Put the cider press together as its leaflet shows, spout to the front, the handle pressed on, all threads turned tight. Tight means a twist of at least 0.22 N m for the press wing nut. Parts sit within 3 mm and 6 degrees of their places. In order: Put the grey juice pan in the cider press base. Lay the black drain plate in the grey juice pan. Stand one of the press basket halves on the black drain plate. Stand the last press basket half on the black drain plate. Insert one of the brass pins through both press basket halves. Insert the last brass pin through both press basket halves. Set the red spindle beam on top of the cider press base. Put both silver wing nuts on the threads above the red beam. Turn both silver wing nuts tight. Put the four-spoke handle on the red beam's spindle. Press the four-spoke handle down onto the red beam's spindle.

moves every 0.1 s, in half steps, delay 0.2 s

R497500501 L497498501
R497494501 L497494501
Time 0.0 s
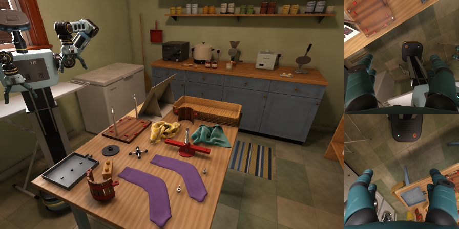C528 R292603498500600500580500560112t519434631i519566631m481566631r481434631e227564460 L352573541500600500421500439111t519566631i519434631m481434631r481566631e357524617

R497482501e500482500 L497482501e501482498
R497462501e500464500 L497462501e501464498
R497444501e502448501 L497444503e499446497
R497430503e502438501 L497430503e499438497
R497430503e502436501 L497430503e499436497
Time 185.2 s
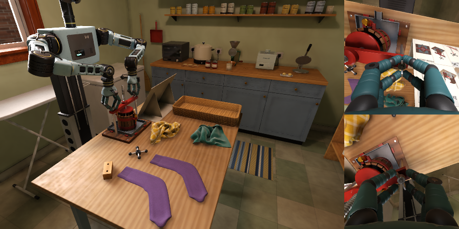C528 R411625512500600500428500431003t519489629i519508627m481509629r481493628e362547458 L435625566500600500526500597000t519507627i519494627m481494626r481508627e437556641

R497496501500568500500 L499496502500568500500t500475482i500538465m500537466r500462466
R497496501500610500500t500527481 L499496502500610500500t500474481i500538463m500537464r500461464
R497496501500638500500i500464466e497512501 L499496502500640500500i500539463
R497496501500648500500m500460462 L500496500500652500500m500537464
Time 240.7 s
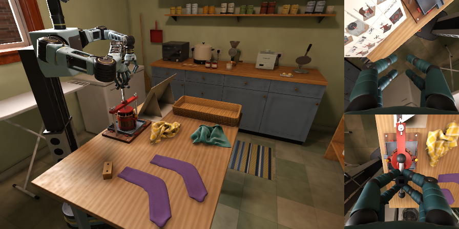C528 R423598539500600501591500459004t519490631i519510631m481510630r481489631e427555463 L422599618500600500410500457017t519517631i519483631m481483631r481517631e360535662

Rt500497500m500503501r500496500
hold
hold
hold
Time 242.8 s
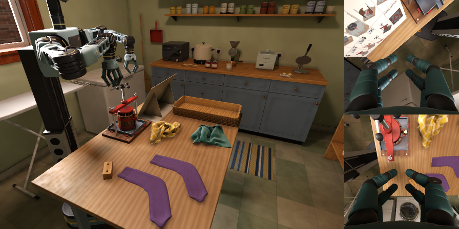C528 R421584501501600501591500459016t519484631i519516631m481516631r481483631e408541426 L422599618500600500410500457017t519517631i519483631m481483631r481517631e360534662

hold
hold
hold
hold
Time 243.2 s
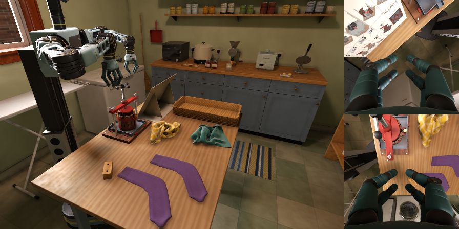C528 R421584501500600501591500459016t519484631i519516631m481516631r481483631e408541426 L422599618500600500410500457017t519517631i519483631m481483631r481517631e360534662

hold
hold
hold
hold
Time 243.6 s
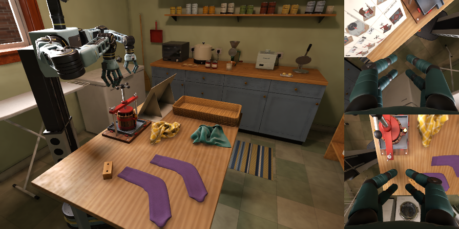C528 R421584501500600501591500459016t519484631i519516631m481516631r481483631e408541426 L422599618500600500410500457017t519517631i519483631m481483631r481517631e360534662

hold
hold
hold
hold
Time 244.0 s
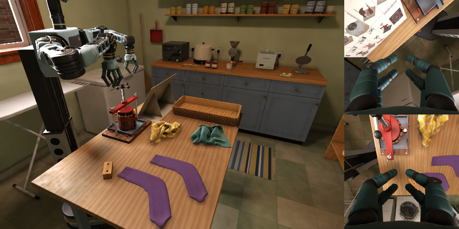C528 R421584501500600501591500459016t519484631i519516631m481516631r481483631e408541426 L422599618500600500410500457017t519517631i519483631m481483631r481517631e360534662

done
